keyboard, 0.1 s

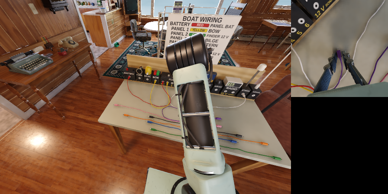R 348 610 538, 24 94 24, 71 0 -71, 23. Base. Camera 636, 0 72 70, 100 0 0

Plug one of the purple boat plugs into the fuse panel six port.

> x15
